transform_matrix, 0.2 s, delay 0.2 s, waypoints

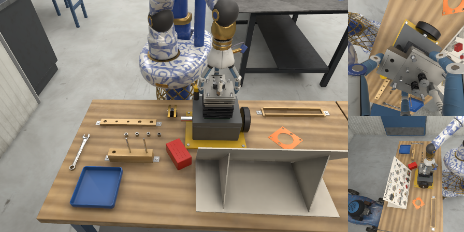R 347 295 946, 0 1 -100, 98 21 0, 109, tips 0 -59 148, 57 30 147, -57 30 147. Base. Camera 1024 341 1450, -68 -22 -70, -26 96 -4
matrix: -0.211 0.978 0.000 0.347 0.978 0.211 0.006 0.295 0.005 0.001 -1.000 0.946; gripper: 0.109; thumb: 0.000 -0.059 0.148; index: 0.057 0.030 0.147; middle: -0.057 0.030 0.147
base: 0.000 0.000 0.000

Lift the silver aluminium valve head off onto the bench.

matrix: -0.210 0.978 0.002 0.346 0.978 0.210 0.009 0.295 0.009 0.004 -1.000 0.949; gripper: 0.092; thumb: 0.000 -0.034 0.146; index: 0.009 0.009 0.139; middle: -0.010 0.009 0.139
